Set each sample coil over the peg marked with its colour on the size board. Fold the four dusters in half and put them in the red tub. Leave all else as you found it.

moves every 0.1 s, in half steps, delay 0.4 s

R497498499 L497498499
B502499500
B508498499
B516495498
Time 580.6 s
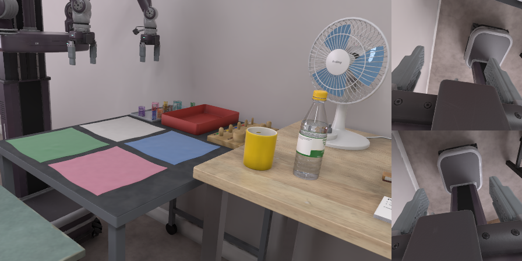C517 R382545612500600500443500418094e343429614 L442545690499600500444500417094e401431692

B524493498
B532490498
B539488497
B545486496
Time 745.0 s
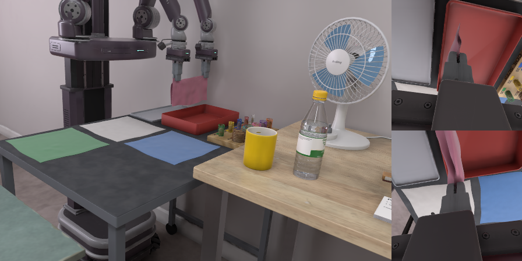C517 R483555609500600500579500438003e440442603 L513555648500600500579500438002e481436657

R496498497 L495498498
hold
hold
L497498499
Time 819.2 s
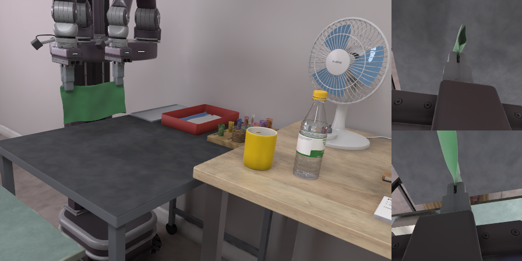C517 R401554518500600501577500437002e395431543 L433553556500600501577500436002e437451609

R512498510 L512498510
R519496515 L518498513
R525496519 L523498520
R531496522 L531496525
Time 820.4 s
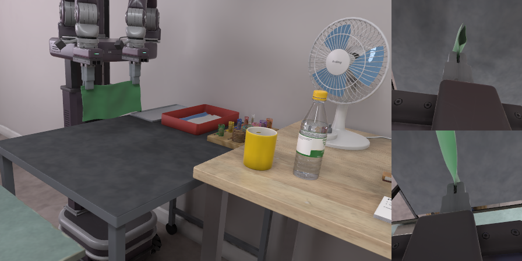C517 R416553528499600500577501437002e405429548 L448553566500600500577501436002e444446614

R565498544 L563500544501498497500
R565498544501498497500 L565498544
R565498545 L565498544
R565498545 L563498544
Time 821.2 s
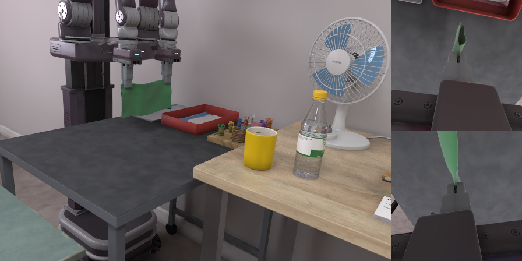C517 R445553547500600500578500437002e423430561 L476553585500600500578500437002e458441624

R566498543 L565498544
R565498544 L564498542
R565498544500498500500 L564498542501498497500
R564498542 L564498542
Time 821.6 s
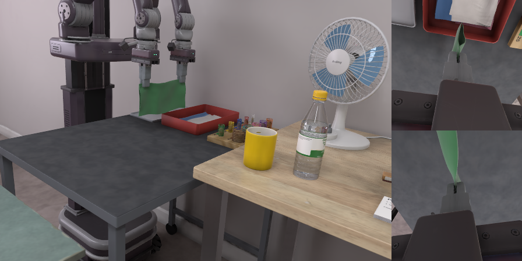C517 R459553556500600500578500437002e431432568 L490553594499600500578501437002e465440629

R564498542 L563498544
R562498543 L562498543
R562498543 L564496542
R564498542 L564498542
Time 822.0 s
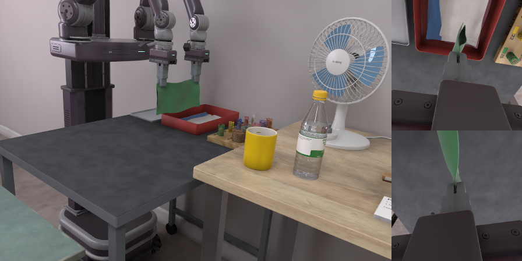C517 R474553565499600500579501438002e437436575 L504553604500600500578500438002e473441634

R563498540 L564498542
R557498538 L557498538
R551498535 L551498535
R544498529 L544496529
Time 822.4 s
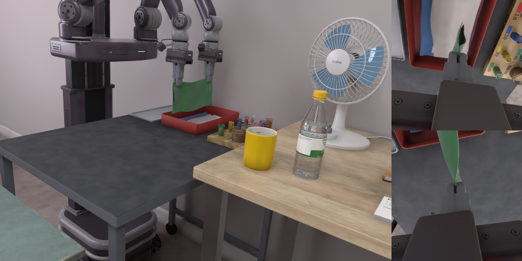C517 R488553575499600500579501438002e444441582 L518553613500600500578500438002e480442639

R537498524 L538498526
R530498520 L530498520502498499500
R524498517 L524496517
R517498512 L518498513
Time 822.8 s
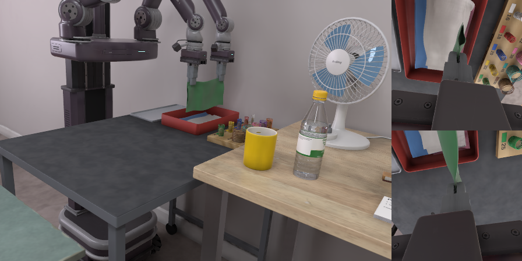C517 R501553583499600500579501438002e449447587 L531553621500600500578500438002e487445643

R511498508 L511498508
R504496504 L502498504
hold
hold
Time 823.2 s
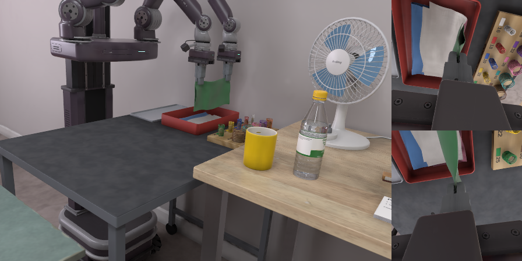C517 R508553587499600500579501438002e453452589 L538553626500600501579501439002e492446645

hold
hold
R495498498
L495498498
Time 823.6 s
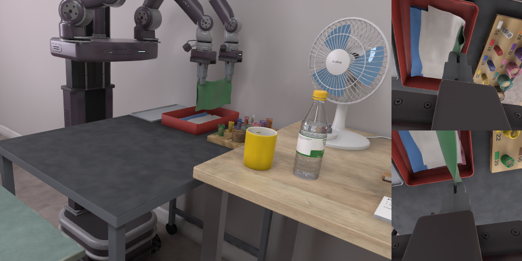C517 R509553588500600501579501438002e453453590 L539553627500600501579501438002e492447646

R495498498
hold
R497498499
hold
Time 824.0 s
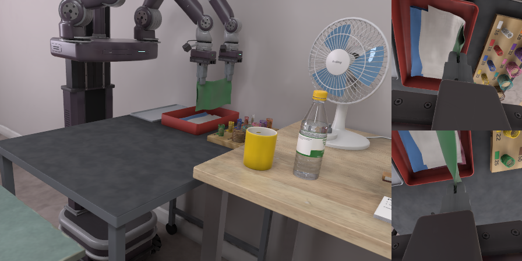C517 R509553588500600501579501438002e453453590 L539553627500600501579501438002e492447646

hold
hold
L497496499
R497500499 L497498499
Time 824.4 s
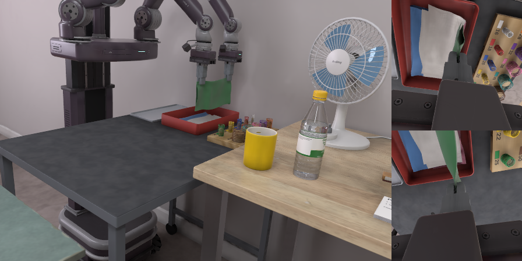C517 R509553588500600501579501438002e453453590 L539553626500600501579501438002e492447645

R497508499 L497508499
R497518499 L499518498
R499526498 L501526497
R499532498 L499530498
R496536502 L495534503
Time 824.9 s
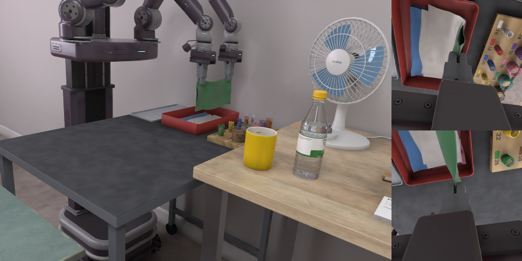C517 R509553588500600501579501438002e453453590 L539553626500600501579501438002e492447645

R489538505 L489536505
R483532511 L483534511
R477528516 L477528516
R472526521 L472526521
